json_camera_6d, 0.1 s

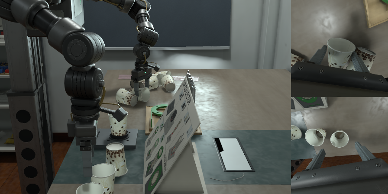R -143 162 906, 0 95 33, 10 33 -94, 90. L -18 -26 1834, 1 95 33, -60 26 -75, 73. Base. Camera 625, -1 -94 -33
{"right": {"position": [-0.143, 0.162, 0.906], "rotation": [0.995, -0.032, 0.097, 0.102, 0.325, -0.940], "gripper": 0.090}, "left": {"position": [-0.018, -0.026, 1.834], "rotation": [0.797, 0.191, -0.574, -0.604, 0.264, -0.752], "gripper": 0.073}, "base": [0.000, 0.000, 0.000]}

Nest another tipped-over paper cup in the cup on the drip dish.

{"right": {"position": [-0.143, 0.162, 0.906], "rotation": [0.995, -0.030, 0.097, 0.101, 0.326, -0.940], "gripper": 0.090}, "left": {"position": [-0.017, -0.016, 1.839], "rotation": [0.797, 0.190, -0.574, -0.604, 0.264, -0.752], "gripper": 0.073}, "base": [0.000, 0.000, 0.000]}
